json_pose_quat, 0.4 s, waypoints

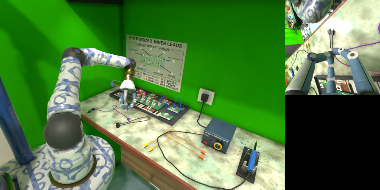R 421 152 950, -46 -44 -77, 63 45 -63, 3, tips 0 -4 143, 12 2 146, -12 1 145. Base. Camera -34 -445 1427, 61 63 -47, 73 -68 3
{"arm": {"position": [0.421, 0.152, 0.950], "rotation": [0.114, -0.419, -0.844, 0.316], "gripper": 0.003, "thumb": [0.000, -0.004, 0.143], "index": [0.012, 0.002, 0.146], "middle": [-0.012, 0.001, 0.145]}, "base": [0.000, 0.000, 0.000]}

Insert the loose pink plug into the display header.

{"arm": {"position": [0.524, 0.174, 0.998], "rotation": [-0.021, -0.519, -0.844, 0.134], "gripper": 0.000, "thumb": [0.000, 0.002, 0.139], "index": [-0.008, -0.004, 0.134], "middle": [0.008, -0.005, 0.134]}}
